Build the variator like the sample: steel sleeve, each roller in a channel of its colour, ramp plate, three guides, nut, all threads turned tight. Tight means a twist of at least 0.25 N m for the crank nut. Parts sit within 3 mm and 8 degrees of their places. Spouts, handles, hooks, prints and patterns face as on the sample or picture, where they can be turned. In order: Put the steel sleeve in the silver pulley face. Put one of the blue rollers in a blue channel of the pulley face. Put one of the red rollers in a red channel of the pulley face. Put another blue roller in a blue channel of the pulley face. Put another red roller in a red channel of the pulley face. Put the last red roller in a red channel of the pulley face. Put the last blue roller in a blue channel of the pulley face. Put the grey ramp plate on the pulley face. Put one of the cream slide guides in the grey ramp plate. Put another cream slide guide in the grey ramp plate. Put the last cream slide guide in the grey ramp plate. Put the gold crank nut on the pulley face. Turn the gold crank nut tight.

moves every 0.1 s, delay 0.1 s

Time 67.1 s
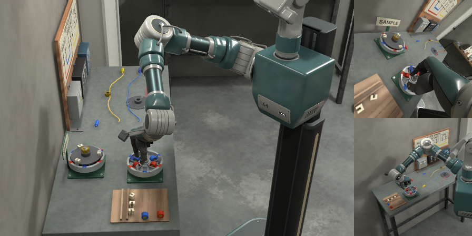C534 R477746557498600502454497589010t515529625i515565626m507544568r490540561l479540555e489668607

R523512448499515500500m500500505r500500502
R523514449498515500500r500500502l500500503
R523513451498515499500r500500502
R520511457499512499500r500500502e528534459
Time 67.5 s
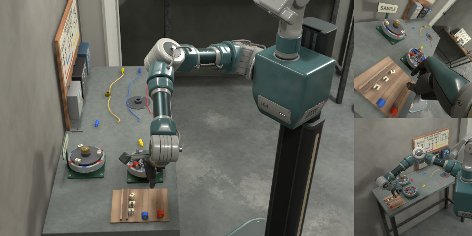C534 R486751534500600501475499597010t515529625i515565626m507544573r490541564l478539559e498677585

R516509465499508500500e525534468
R510507477499504501500e519526479
R506504486499502501500e514517487
R504501494e507509493
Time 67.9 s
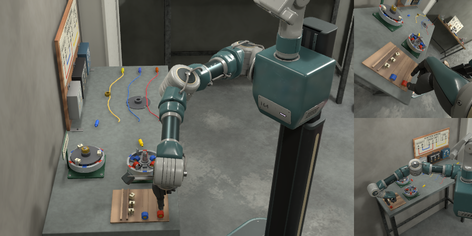C534 R493755518500600501488499599010t515529625i515565626m507544573r490540566l479539559e509690571

R502500499m499500501
hold
hold
hold
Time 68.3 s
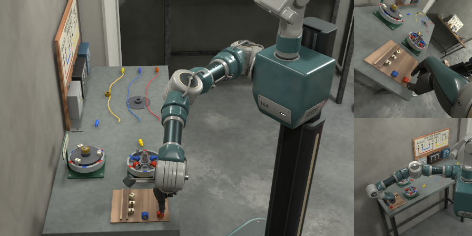C534 R494756516500600500489500599010t515529625i515565626m506543574r490540566l479539559e510692569

hold
hold
R501499502
hold
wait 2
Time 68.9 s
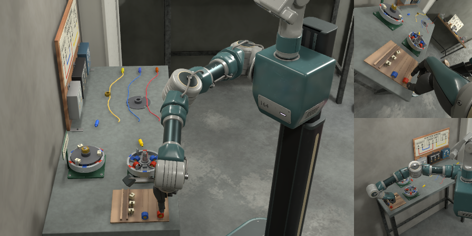C534 R493756517500600500489500599010t515529625i515565626m506543574r490540566l479539559e510692570

R502505501
R502510502500499500500
R502514502e498516500
R501515501t500505500i500496500e499519500
R501511501t500507500i501494500e500515499
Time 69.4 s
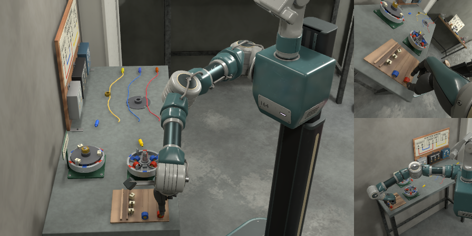C534 R494760517500600500488500599010t515529625i515565626m506543574r490540566l479539559e509697570

R501505501t500507500i501493500e500510499
Rt500507500i501493500e501505499
Rt501505498i501495498
Rt501511496i501490496m500500497r500500498l500501498
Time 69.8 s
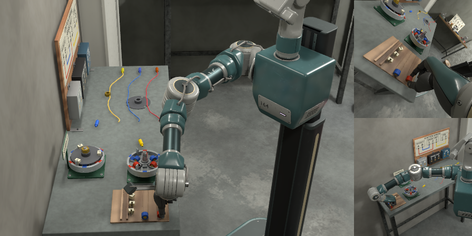C534 R494762517500600500488500599003t515533626i516560627m506544574r490540566l479539559e508699570

Rt502516494i502486494r500500497l501500497
Rm501500497l501501497
Rm501500497r500500497l501501497
R501496501m500500497r500500497
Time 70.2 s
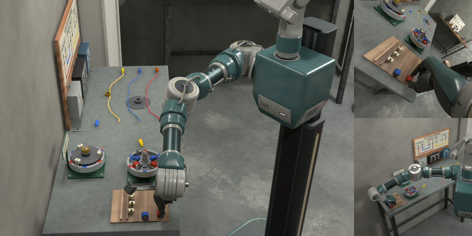C534 R494763517500600500488500599002t515534625i516559625m506544572r490540563l479539557e509699570

R501489501m500500497l500500498
R499480510499504500500m500500497r500500497l500500498
R496472524499510500500
R491468538498520500500m500500497r500501497l500501498e470465535
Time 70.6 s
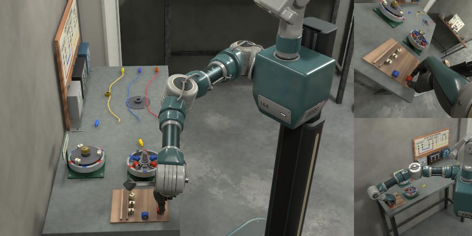C534 R494758518500600499490500599002t515535625i516559625m507544568r490540560l479540554e506696572

R489469546497530500500e467466545
R489470550496536501500m500500497l500501498e468467553
R489470551496539501500m500500497r499501499e472468559
R490470551497540501500
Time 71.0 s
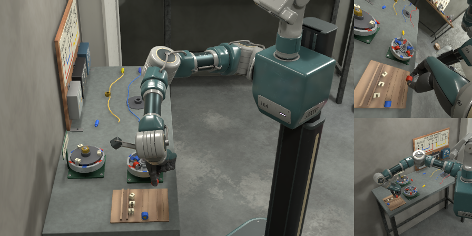C534 R489746536498600495529506596002t515535625i516559625m507544565r491541557l479541552e492681592

R490471551497539502500
R489477551498539502500m500501499r500501499
R489486552498539503500
R491503547498537503500
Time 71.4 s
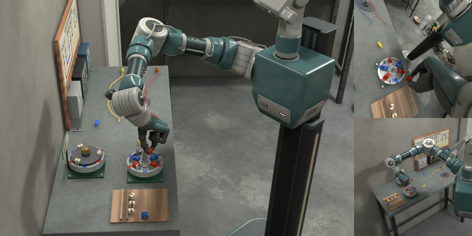C534 R484734558491599493576512563002t515535625i516559625m507544563r490542556l478541551e483672621

R493522537499535503500
R495535524500529503500
R498538512500521502500
R501531505500513501500
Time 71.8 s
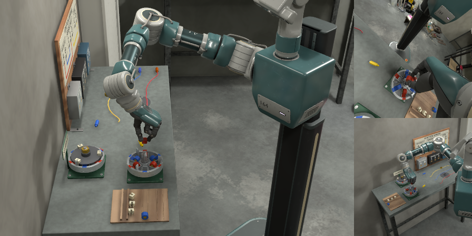C534 R479744576483599498598517514002t515535625i516559625m507545562r490543556l478541551e481677646

R502521502500506501500
R501511501
R501504500
hold
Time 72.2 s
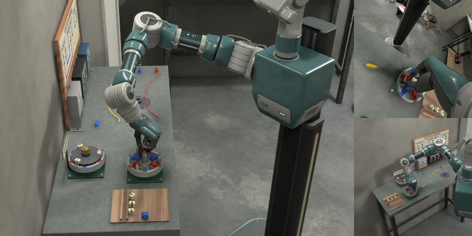C534 R479752577482598499598518506002t515535625i516559625m507545562r490543556l478541551e480679647

hold
R502499500
R502500500
R501502501499500499500
R501504501499501497500
R501505501
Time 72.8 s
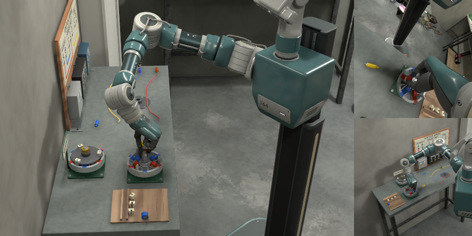C534 R479753577483599499598517506002t515535625i516559625m507545562r490543556l478541551e480680647

R502505500
R503503500
R504502500500500499500
R502502500500500495500
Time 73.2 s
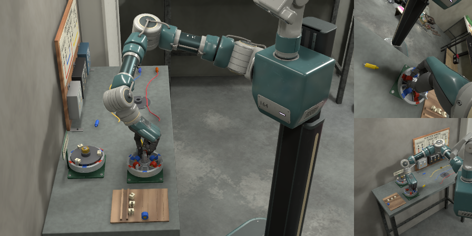C534 R480755577485599498599515505002t515535625i516559625m507545562r490543556l478541551e480681647

R499502500500500491500
R498502500501500489500
R498502499501500489500
R499501499500500493500
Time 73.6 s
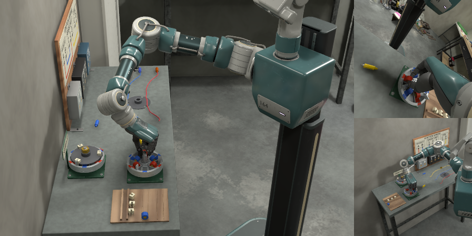C534 R479756577496600499600504505003t515535625i516559625m507545562r490543556l478541551e479684646

hold
hold
Rt502511496i502489496
Rt501504499i501496499
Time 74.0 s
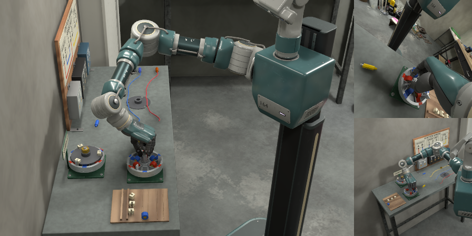C534 R479756577503600499600498505002t515535625i516559625m507545562r490543556l478541551e479686644

Rt500499500i500501500
Rt500499500i500501500
Rt500498500i499502500
Rt500498500i499502500
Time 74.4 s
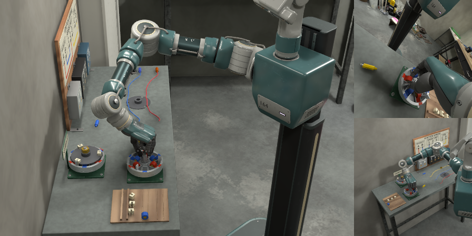C534 R479756577502600499600498505005t515533625i516561626m507545562r490543556l478541551e479686644

Rt500496500i499504500
Rt500496500i500502500
Rt500496500
hold
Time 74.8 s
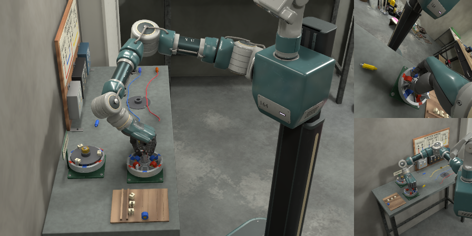C534 R479756577502600499600498505009t514530625i515564626m507545562r490543556l478541551e479685644

R501498500t501498500
R501493500t501498500
R501485499
R502474495500504500500
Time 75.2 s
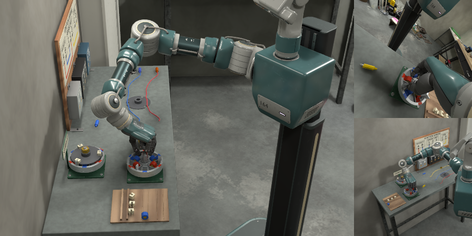C534 R479755577502600499600498505012t515528624i515564626m507545562r490543556l478541551e479685644

R503466489500510500500m500500502r500499502l500499501
R503469475501520501500t500501500m500497504r500497503l501497503
R503478461501529501500t500502500m500499506r500498506l500498505e502488489
R504492453501534500500m500498505r500499504e501491486
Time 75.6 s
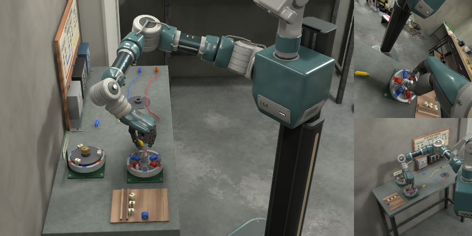C534 R479742569502600499599498483011t515527624i515564626m507543565r490540558l479539553e480679643

R504502450500536500500m499500506r500500503l500500502e501494487
R504509450500537501500m499500505r500500502l500501503
R504512450500537501500m500501504r500500502
R505514450500537501500m500500502r500500502l501500502
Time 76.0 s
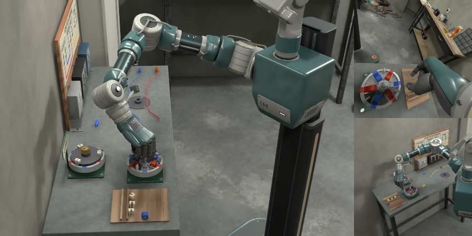C534 R480742550501600500580499441010t515529624i515564626m506543571r490540562l478539556e480677637

R504516450500537501500m500501502r500500502l501500501
R504516452500535501500r500500502
R504515455500533501500l500500501
R504514461499525501500r500500501
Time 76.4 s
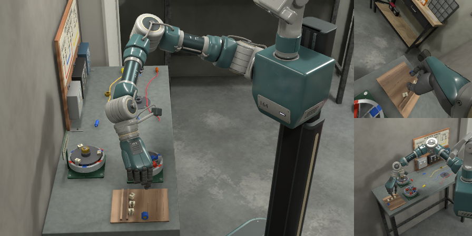C534 R481749529501600501539500408010t515529624i515564626m506544574r490540565l479540559e482672625

R503513469499516501500
R502513482500509501500
R502511492
R502506498
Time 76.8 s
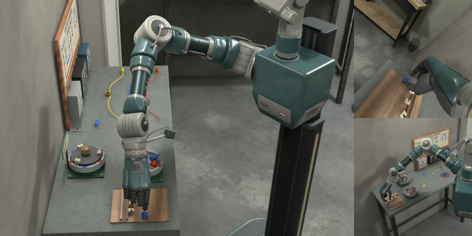C534 R482754516501600500512500401010t515529624i515564626m506544574r490540566l478539559e488668611

R501502500
hold
hold
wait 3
R502500500
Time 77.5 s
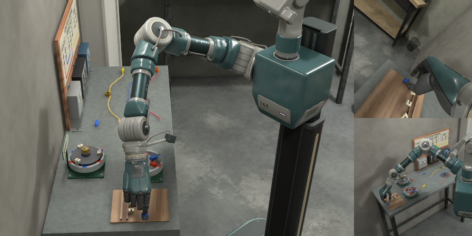C534 R482756515500600500512500401010t515529624i515564626m506544574r490540566l478539559e488668610

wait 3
R502505500
R502510500
R502514500
R501514500t500503500i500496500
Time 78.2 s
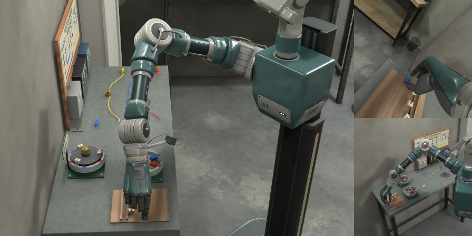C534 R482759515500600500512500401010t515529624i515564626m506544574r490540566l478539559e487670608

R501510500500499500500t500505500i501494500
R502505500t500505500i501493500
Rt500505500i501493500
Rt500503499i500496499
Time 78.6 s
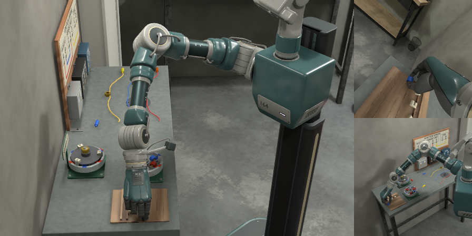C534 R482763515500600500513500401005t515532625i516560626m506544574r490540566l478539559e487672608

Rt501508497i501491496m500500498r500500499l500500499
Rt501513495i502486494m500500497r500500497l501500497
R501499500t501515495i502486494m500500497
R501492500m500500497r500500497
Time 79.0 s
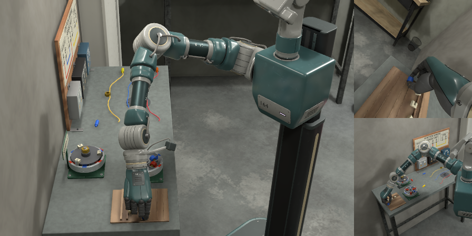C534 R482763515500600500513500401003t515533624i516558625m506544573r490540565l479539558e487672608

R501484502500498501500m500500497r500500497l500500498
R501478513501490501500m500500497l500500498
R501477524502480501500m500500497r500500497l500500498
R500482532503471501500m500500497r500500497l501501498
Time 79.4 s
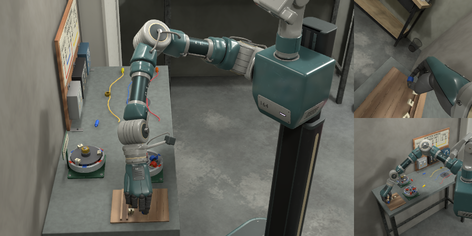C534 R482758517499600501519501402003t515533624i516558625m506544569r490540561l479540555e486671612

R500489536504465501500
R500494537504462502500m500500497r500501498l500501498
R500496537503461503500
R500496538503461503500
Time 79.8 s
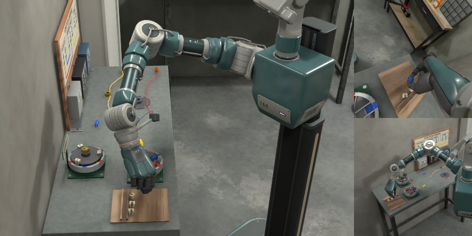C534 R481752532495600505562507422003t515533624i516558625m506545566r491540558l479541553e481677622

R501496539503462503500m500501498r499501499l500501499
R501496539503462504500
R501496538502463504500
R500497535501468504500t502515495r500501499l500500499e500496511
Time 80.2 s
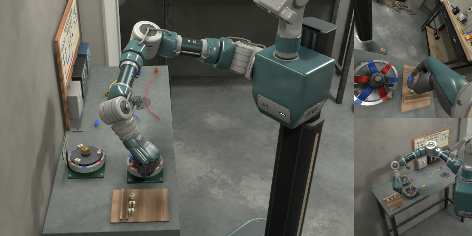C534 R481750551486599503596514475004t515533624i516558625m506546563r490541557l478542552e480679629

R500500531501475503500
R501505520501485502500
R501508509501494501500
R501506503
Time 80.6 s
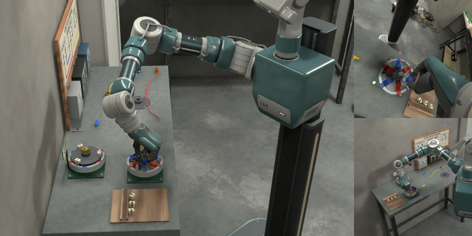C534 R480751561483598498598517504003t515533624i516558625m506546563r490542556l478542551e480678633

hold
hold
hold
R502503500
R502507500499500500500
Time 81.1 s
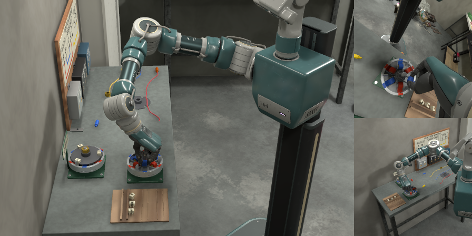C534 R480752562482598499598518505003t515533624i516558625m506546563r490542556l478542551e480679633

R502508500
R502505500
R503503500
R504501500
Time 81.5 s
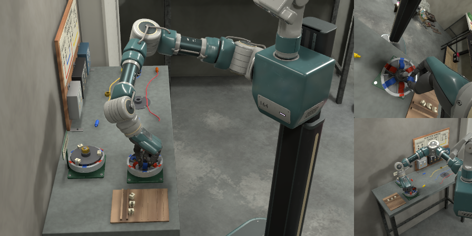C534 R480755562483598498598518505003t515533624i516558625m506546563r490542556l478542551e479680633

R502501500500500496500
R500502500500500491500
R498503500500500488500
R498503500501499488500
